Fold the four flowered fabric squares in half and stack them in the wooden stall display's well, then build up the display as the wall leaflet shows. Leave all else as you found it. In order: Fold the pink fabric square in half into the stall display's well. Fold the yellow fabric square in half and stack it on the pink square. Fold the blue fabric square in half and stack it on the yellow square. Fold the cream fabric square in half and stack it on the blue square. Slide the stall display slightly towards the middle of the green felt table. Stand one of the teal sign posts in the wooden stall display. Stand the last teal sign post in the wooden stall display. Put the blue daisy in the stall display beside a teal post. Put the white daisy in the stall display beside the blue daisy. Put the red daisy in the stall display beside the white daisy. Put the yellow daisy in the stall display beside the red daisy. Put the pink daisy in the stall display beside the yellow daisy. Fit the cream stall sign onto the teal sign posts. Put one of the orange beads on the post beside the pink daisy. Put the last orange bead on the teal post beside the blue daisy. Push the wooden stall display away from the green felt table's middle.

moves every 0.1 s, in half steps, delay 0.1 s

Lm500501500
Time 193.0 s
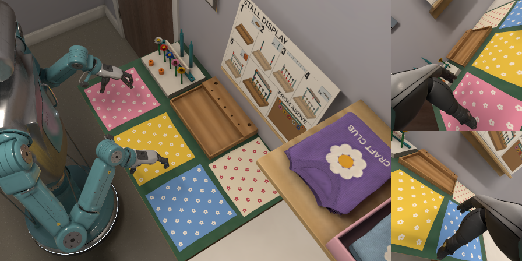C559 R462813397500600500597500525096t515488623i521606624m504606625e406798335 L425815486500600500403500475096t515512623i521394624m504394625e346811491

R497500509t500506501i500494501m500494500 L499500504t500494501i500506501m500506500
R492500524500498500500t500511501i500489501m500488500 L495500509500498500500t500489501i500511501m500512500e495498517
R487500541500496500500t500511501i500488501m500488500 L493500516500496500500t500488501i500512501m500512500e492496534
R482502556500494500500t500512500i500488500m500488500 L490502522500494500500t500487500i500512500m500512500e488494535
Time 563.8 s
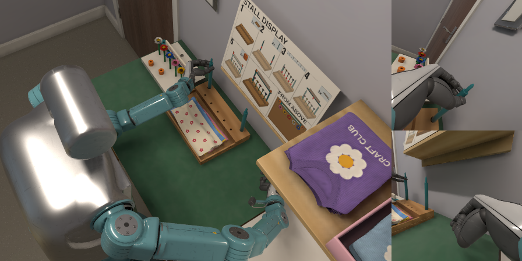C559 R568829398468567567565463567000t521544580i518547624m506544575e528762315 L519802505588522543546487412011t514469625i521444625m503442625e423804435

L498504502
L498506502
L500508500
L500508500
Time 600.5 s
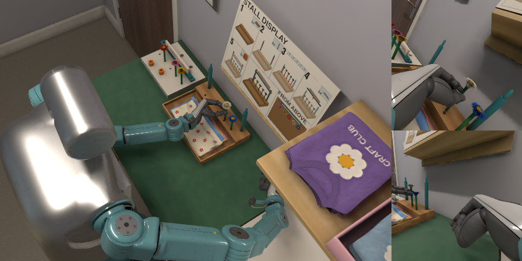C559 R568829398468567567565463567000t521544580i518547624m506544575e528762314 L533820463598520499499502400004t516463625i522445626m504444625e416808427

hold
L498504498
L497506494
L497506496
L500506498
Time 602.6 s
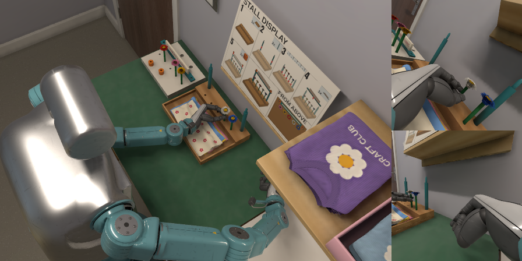C559 R568829398468567567565463567000t521544580i518547624m506544575e528762314 L533827462598520499499502400004t516463625i522445626m504444625e416808426

L500506500
L500506500
L500500500
Lt499492497i499506498
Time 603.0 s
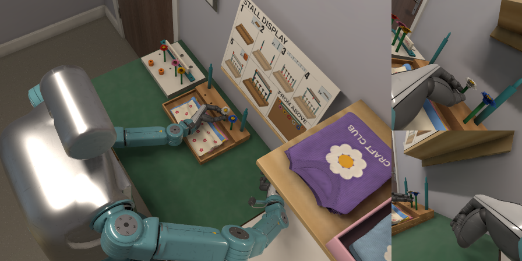C559 R567829398468567567565463567000t521544580i518547624m506544575e528762314 L533828462598519499499502400003t517463625i522445626m504444625e416808427

hold
hold
hold
hold
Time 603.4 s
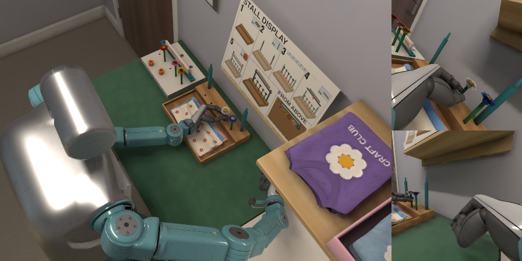C559 R567829398468567567565463567000t521544580i518547624m506544575e528762314 L533828462598520499499502400004t516463624i521445626m504444625e416808427

Lt500493498i499505498
Lt500497500i500502500m500501500
Lt500501500i500499500m500499500
Lt500501500i500499500
Lt500502500i500498500m500498500
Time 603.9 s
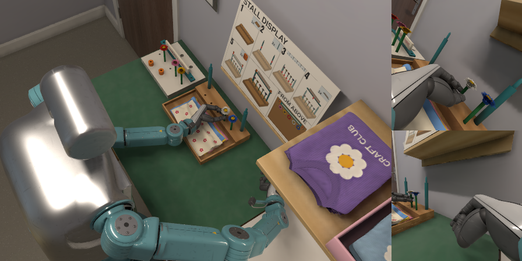C559 R567829398468567567565463567000t521544580i518547624m506544575e528762314 L533828462598520499499502400005t516464625i522444626m504444625e416808427

Lt500502500i500498500m500497500
Lt500505500i500494500m500495500
hold
Lt499503500m500497500
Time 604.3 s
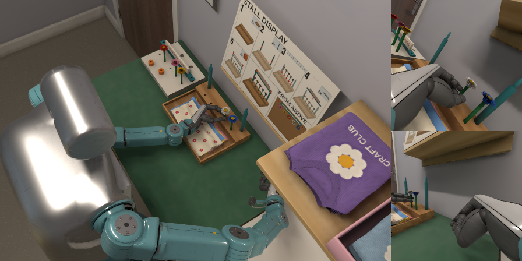C559 R568829398468567567565463567000t521544580i518547624m506544575e528762314 L533828462598520499499502400011t516466625i521441626m504440625e416808427

hold
hold
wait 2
L494500499
L487498498
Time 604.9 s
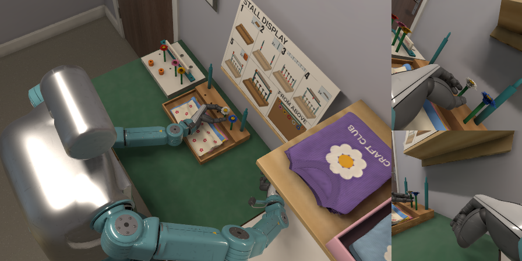C559 R568829398468567567565463567000t521544580i518547624m506544575e528762314 L533828462598520499499502400017t515469625i521437626m504437625e416808427

L477496498
L471496499
L466496502
L463496507500498500500
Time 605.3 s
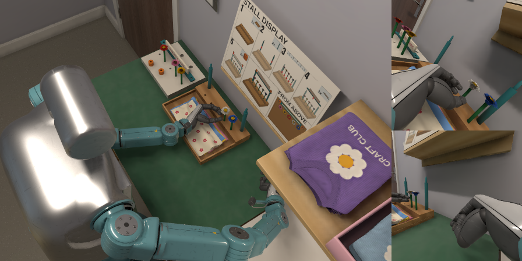C559 R568829398468567567565463567000t521544580i518547624m506544575e528762314 L528827462598520499499502400017t515469625i521437626m504437625e412809426

L460494513500494498500
L456492524500490498500
L451492535500486500500
L447492544500484500500
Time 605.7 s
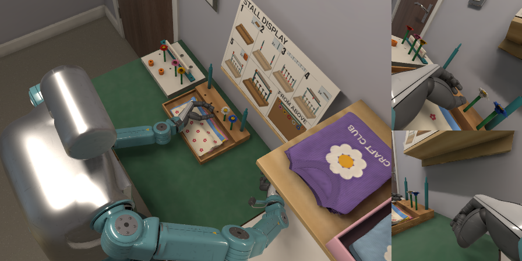C559 R568829398468567567565463567000t521544580i518547624m506544575e528762314 L519826466598519504504502400017t515469625i521437626m504437625e404811425

L442494553500484498500
L439494560500484498500e464500513
L440494563500482500500e466500516
L443496565500482500500e472498513
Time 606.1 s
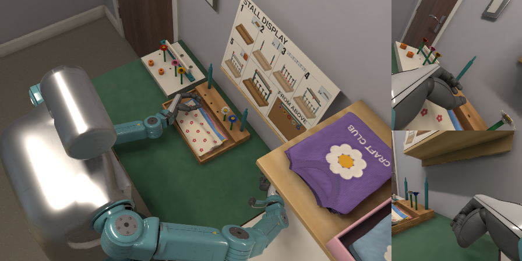C559 R568829398468567567565463567000t521544580i518547624m506544575e528762314 L508825476597519514514501401017t515469625i521437626m504437625e396811426

L446498562500484500500e474498513
L448500560500484500500e476498512
L448500562500486500500
L448500562498486498500
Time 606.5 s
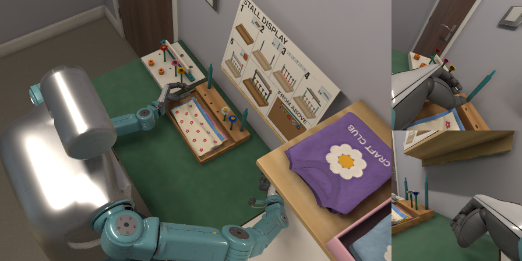C559 R567829398468567567565463567000t521544580i518547624m506544575e528762314 L495824491594519527527501404017t515469625i521437626m504437625e390811429

L446500562500486498500
L448502562500486500500
L450502564500488500500e489496508
L450502564500488500500e492498503
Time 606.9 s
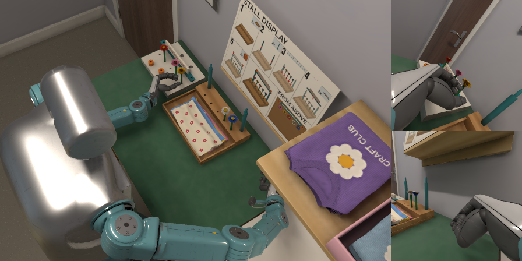C559 R568829398468567567565463567000t521544580i518547624m506544575e528762314 L484824505592519536536501407017t515469625i521437626m504437625e386810431

L448502564500486500500
L451502566498486500500e499500508
L457502565498486500500e509500505
L460502560500488500500
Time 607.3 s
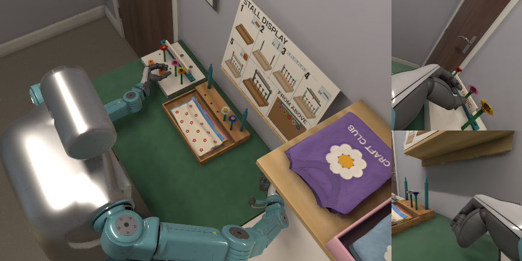C559 R567829398468567567565463567000t521544580i518547624m506544575e528762314 L473824519588519544544500410017t515469625i521437626m504437625e385809433

L462504560500490500500
L466506561500492500500e516500511
L472508558500494500500e522500510
L479512551500496500500e524498512
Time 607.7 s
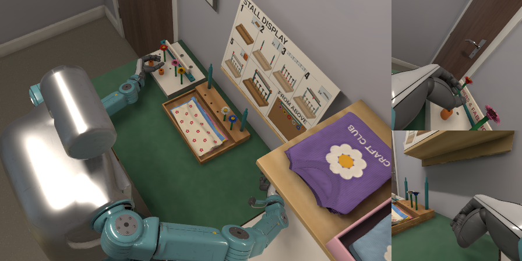C559 R567829398468567567565464567000t521544580i518547624m506544575e528762314 L465826532585519549550500413017t515469625i521437626m504437625e387809436

L489512541e525498514
L501510530500498500500
L514508524
L522506522
